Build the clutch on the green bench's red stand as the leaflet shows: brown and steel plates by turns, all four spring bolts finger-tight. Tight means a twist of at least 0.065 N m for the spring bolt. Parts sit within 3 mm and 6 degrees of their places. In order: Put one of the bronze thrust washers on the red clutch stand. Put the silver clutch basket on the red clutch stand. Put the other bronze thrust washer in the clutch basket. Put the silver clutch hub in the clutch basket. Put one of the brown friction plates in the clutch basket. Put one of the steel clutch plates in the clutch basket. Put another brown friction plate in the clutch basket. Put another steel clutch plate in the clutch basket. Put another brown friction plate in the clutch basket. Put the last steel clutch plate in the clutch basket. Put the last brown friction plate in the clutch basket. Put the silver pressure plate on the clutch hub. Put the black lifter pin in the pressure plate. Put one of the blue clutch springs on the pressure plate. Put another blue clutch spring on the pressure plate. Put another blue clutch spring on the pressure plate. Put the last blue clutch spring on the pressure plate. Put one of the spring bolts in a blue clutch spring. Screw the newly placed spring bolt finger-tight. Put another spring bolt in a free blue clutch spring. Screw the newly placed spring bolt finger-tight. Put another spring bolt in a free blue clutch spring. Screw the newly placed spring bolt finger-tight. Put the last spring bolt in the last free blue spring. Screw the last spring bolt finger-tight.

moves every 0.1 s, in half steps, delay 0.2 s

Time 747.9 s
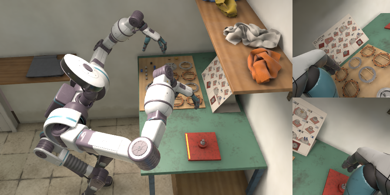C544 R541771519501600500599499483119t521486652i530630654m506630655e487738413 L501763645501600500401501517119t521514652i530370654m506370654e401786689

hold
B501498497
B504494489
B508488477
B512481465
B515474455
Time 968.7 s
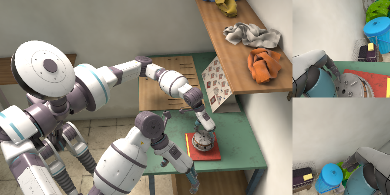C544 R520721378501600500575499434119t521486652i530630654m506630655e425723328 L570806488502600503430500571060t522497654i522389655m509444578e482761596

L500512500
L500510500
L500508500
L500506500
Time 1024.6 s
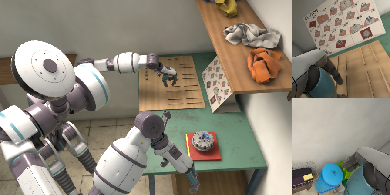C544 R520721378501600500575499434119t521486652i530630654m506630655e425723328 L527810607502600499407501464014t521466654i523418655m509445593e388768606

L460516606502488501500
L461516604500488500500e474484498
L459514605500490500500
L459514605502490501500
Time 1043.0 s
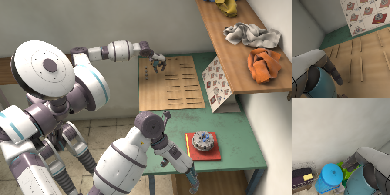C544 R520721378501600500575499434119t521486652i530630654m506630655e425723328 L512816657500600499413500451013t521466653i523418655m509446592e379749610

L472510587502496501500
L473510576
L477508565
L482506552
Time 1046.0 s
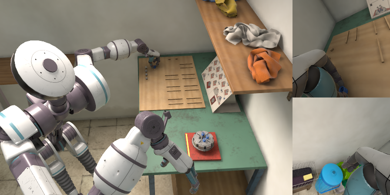C544 R520721378501600500575499434119t521486652i530630654m506630655e425723328 L503827684500600500415500447003t521459653i524425656m509446592e385753611

Lt501491497i501509497m500501496
Lt501490497
Lt501490497i502511497m500500496
Lm500500496
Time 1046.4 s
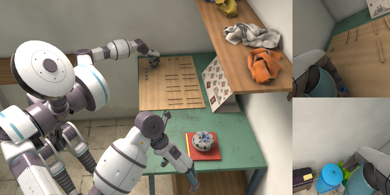C544 R520721378501600500575499434119t521486652i530630654m506630655e425723328 L503827684500600500415500447002t521459653i524427655m509446591e385753611

L500498500m500500496
L500494500m500500496
L500484500
L500472500m500500496
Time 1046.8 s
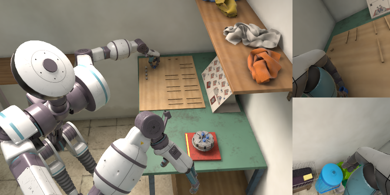C544 R520721378501600500575499434119t521486652i530630654m506630655e425723328 L503827684500600500415500447001t521458653i524427655m509447586e385753611

L500454500
L500446500
L500460500498500499500m500499498
L500484500
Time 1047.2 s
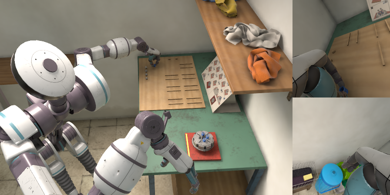C544 R520721378501600500575499434119t521486652i530630654m506630655e425723328 L503822684501600500415500447001t521458653i524427655m509446581e384750612

hold
Lm500498499
hold
hold
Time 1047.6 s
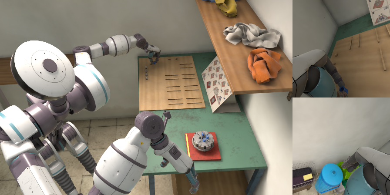C544 R520721378501600500575499434119t521486652i530630654m506630655e425723328 L503817683501600499415500447001t521458653i524427655m509446580e383748612

L504498488
L509498475
L514496456e491522491
L519494438e489530487
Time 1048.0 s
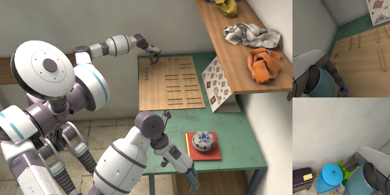C544 R520721378501600500575499434119t521486652i530630654m506630655e425723328 L504817682501600499415500447002t521458653i524427655m509444579e383748612

L527490419499504502500e489520490
L532488404501506503500e493504496
L536488397498508504500e496502498
L536490392498508504500e500500500
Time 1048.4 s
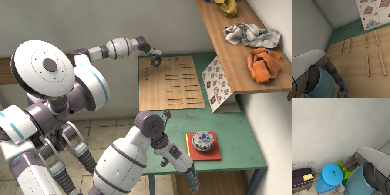C544 R520721378501600500575499434119t521486652i530630654m506630655e425723328 L508815668501600499414500449002t521458653i524427655m509444579e381752610

L536488392498510504500
L536488392498510504500
L536488392496510503500
L539488392496510503500
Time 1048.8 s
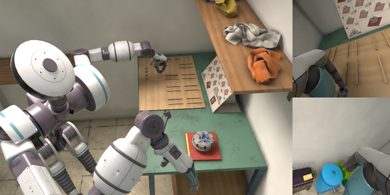C544 R520721378501600500575499434119t521486652i530630654m506630655e425723328 L515813646498600500411498454002t521458653i524427655m509444579e380752610

L536490392498510504500
L536488392498510504500
L536488392498510504500
L538488393498512504500
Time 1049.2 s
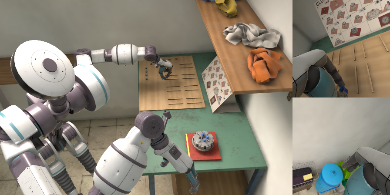C544 R520721378501600500575499434119t521486652i530630654m506630655e425723328 L522810624496600499408496460002t521458653i524427655m509444579e384752611

L538488393497512505500
L536488392497512505500
L536490392498512504500e558496515
L536488392498512504500e565496514
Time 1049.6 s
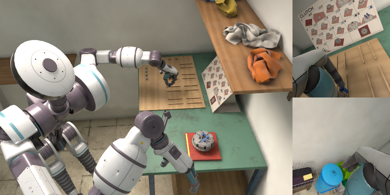C544 R520721378501600500575499434119t521486652i530630654m506630655e425723328 L529808602493600498406493468002t521458653i524427655m509444579e393753613

L536488392498512504500e572494513
L537488391496512503500
L536488392498512504500
L537488391498510504500
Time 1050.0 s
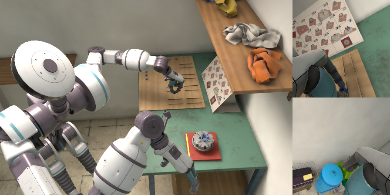C544 R520721378501600500575499434119t521486652i530630654m506630655e425723328 L536805580491600498403491476002t521458653i524427655m509444579e406752616

L539488392498510504500e596494503
L537488391497512505500t502490498i501510497e601486501
L536488392497512505500e604486496
L536488392498510504500e605490490
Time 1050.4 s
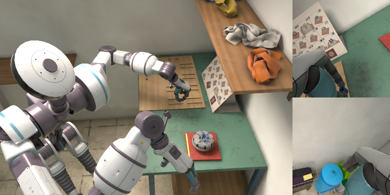C544 R520721378501600500575499434119t521486652i530630654m506630655e425723328 L544803558488599498402488483002t521458653i524427655m509444579e424752617

L537486391497510501500e609486482
L537488391499510502500t502491497i502509497e611476482
L536490392498510504500t501492497i501509497e614466476
L536488392498508504500t501493498i501508498
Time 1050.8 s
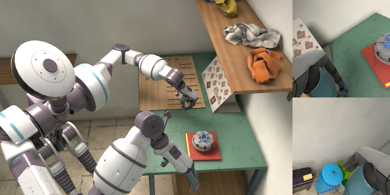C544 R520721378501600500575499434119t521486652i530630654m506630655e425723328 L551800536485599498402485491002t522458654i524427655m509444579e446749615

L536490392496508503500t501491497i501509497
L534492392497508501500i501510497
L532496400t502490498
L530498409500504500500t501490498e598442452
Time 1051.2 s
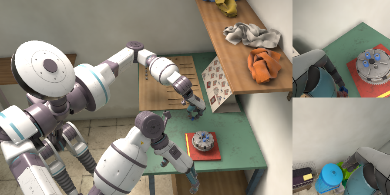C544 R520721378501600500575499434119t521486652i530630654m506630655e425723328 L558799514483599498402483497002t522459653i524427655m509444579e469742609

L526502421
L522504432498502499500
L516506448
L512508459
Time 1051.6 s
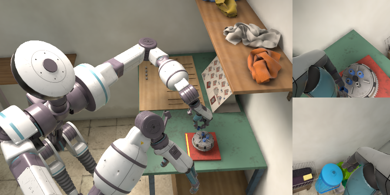C544 R520721378501600500575499434119t521486652i530630654m506630655e425723328 L564798496482598499402482499002t522458653i524427655m509444579e490731600

L509512475
L504514488
hold
hold
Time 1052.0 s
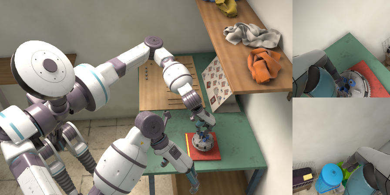C544 R520721378501600500575499434119t521486652i530630654m506630655e425723328 L566801489482598499402482499002t522458653i524427655m509444579e499725593

hold
hold
hold
L500502500502500501500
L500508500504502500500
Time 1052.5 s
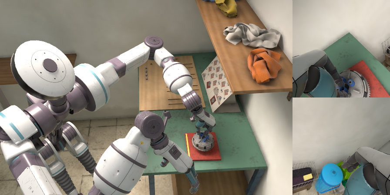C544 R520721378501600500575499434119t521486652i530630654m506630655e425723328 L566801489483598498402483499002t522458653i524427655m509444579e499725593

L497510501507502499500
L496506500
L494502499
L494502499499500497500
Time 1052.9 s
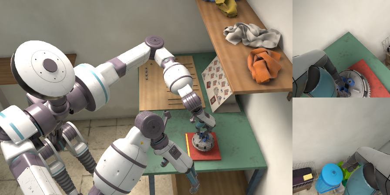C544 R520721378501600500575499434119t521486652i530630654m506630655e425723328 L566802489483598501402483500002t522458653i524427655m509444579e500724592

L493504501501500494500
L493504501500500487500
L493508501500500479500t500491497
L491510500500502475500
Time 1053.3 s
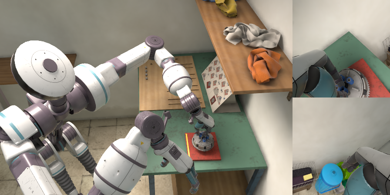C544 R520721378501600500575499434119t521486652i530630654m506630655e425723328 L565803489485599502401485500002t522458653i524427655m509444579e500724592

L493512501500502475500
L496512500500500482500
L498512499
hold
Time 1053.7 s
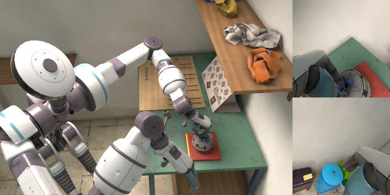C544 R520721378501600500575499434119t521486652i530630654m506630655e425723328 L564805489501600502400500500002t521458653i524427655m509444579e497727595

L502504501
hold
hold
Lt501493498i501508498
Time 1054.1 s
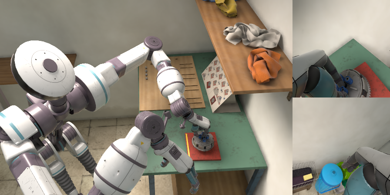C544 R520721378501600500575499434119t521486652i530630654m506630655e425723328 L564806489504600502400504500002t521458653i524427655m509444579e497727595

Lt500498499i500503499
Lt500501500i500499500
hold
Lt500501500i500499500
